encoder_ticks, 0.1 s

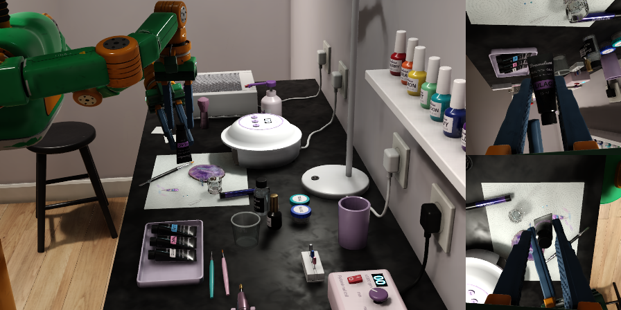R joints 93 -7 -78 65 -93 101 170, 371 52 924, 1 1 -100, -99 13 -1, 30. L joints 14 36 -12 119 77 -75 -42, 368 58 878, 28 -76 -59, 96 28 9, 27. Torso joints 741. Camera 441 -1157 1391, 3 91 -41, 100 -5 -4
3102,1971,1160,2790,991,3193,3978,30,2207,2456,1914,3400,2923,1189,1565,27,741

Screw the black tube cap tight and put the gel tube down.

3103,1968,1160,2786,992,3194,3977,30,2207,2456,1914,3399,2924,1189,1565,21,741
